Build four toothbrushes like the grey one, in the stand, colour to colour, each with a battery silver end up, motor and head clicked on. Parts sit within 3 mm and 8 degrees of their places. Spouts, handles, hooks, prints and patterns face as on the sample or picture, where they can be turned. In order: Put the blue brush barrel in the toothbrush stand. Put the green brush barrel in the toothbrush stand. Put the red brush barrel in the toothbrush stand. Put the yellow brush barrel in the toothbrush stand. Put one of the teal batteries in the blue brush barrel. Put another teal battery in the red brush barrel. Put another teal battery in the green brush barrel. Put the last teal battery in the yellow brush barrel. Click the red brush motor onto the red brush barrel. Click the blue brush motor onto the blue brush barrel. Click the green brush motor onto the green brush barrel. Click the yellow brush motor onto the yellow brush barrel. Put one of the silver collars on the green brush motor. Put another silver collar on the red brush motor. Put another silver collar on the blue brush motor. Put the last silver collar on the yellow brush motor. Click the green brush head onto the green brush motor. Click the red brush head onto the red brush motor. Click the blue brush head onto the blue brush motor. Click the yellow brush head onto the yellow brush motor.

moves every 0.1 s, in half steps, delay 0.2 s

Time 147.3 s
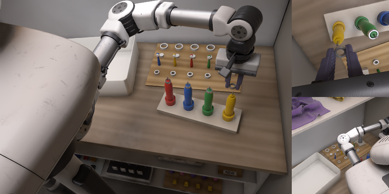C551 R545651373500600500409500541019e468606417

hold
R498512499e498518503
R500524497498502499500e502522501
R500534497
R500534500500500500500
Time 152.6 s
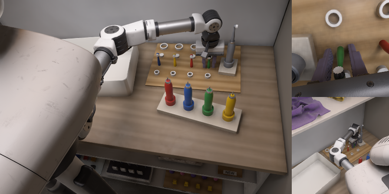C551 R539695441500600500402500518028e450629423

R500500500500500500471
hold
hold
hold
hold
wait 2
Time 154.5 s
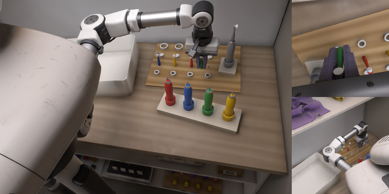C551 R526667413500600501405500530012e436616426

R498464430498508499500
R502464431500508500500
R508464430499508502500
R510466427499508502500
R511466430500506500500
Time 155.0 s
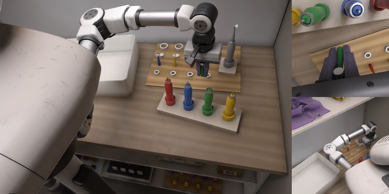C551 R526657393500600500407500538012e441611425

R509470439500506500500
R508476450e535492491
R508486470498504499500
R503496490
R500500500500500500500
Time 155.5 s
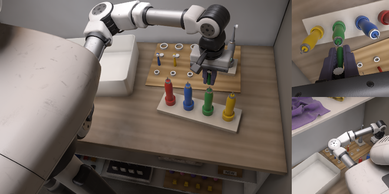C551 R528651380500600500409500541012e450607423

hold
R500500500
hold
R500510500
R500518500
R500522500
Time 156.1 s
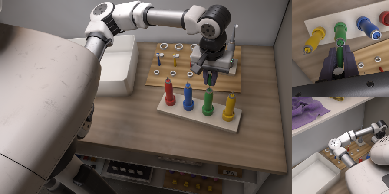C551 R528652380500600500409500541012e450608423

R500518500
R500518500
R500516500
R500512500
hold
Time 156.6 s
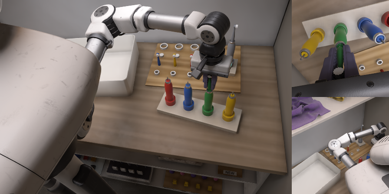C551 R528656380500600500409500541012e450610424

hold
hold
R500514500
R500524500
R500532500
R502536501499500502500
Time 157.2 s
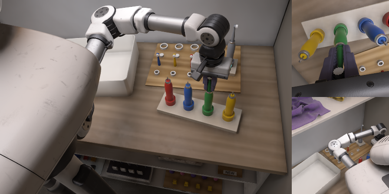C551 R528658380501600500409500541012e450611424

R502534501
R502532501
R500522503
R500510503
R500498500
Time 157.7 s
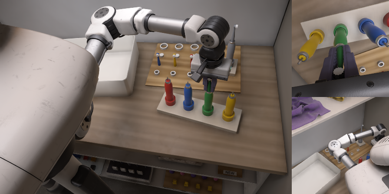C551 R528658380500600500409500541012e450611424

R500488500
hold
R500492500
hold
hold
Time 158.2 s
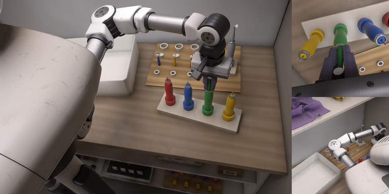C551 R528657380500600500409500541012e450610424

R500506500500498500500
R502510501500494500514
R502508501
hold
R500500500
hold
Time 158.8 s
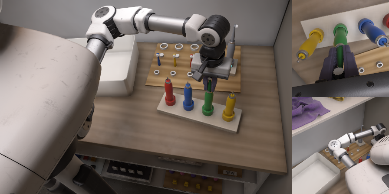C551 R528658380500600500408500539019e450611424

hold
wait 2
R500472500
R500440500500500500503
R498412499e497426490
R498406506e491420488
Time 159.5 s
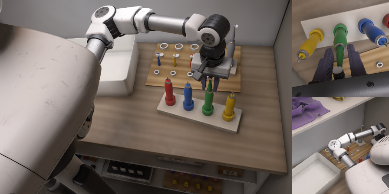C551 R528654380500600500408500539026e450608423

R495442539500496500500
R491496574500492500500
R490534595500492500500
R489548600500492500500
R489554600500494500500
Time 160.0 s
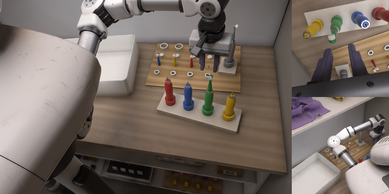C551 R527641391500600500407500536029e443600424

R489556600500494500500
R489556600500494500500
R490554598503492500500
R490554598503492500500
R490554598500492500500
